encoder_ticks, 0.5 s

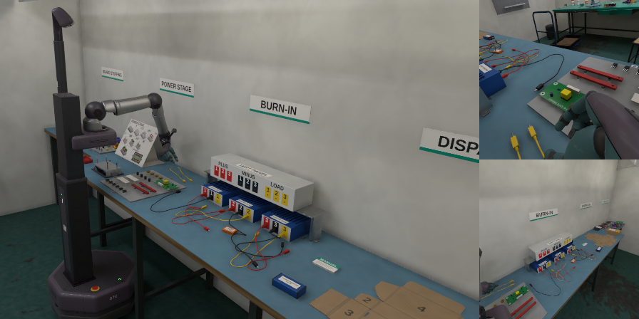R joints 10 82 34 73 104 -93 41, 539 -85 117, 30 -62 -72, -90 -43 0, 15, tips 15 26 124, 15 68 125, 6 43 74, -10 41 66, -21 39 60. Torso joints 855. Base. Camera -795 -2111 887, 66 69 -29, 74 -68 5
2157,2981,2432,2876,3232,985,2519,15,15,26,124,15,68,125,6,43,74,-10,41,66,-21,39,60,855,0,0,2048

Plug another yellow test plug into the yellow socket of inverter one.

2196,3097,2387,2653,3227,999,2425,15,15,25,125,15,68,125,6,44,74,-10,41,66,-22,40,59,855,0,0,2048
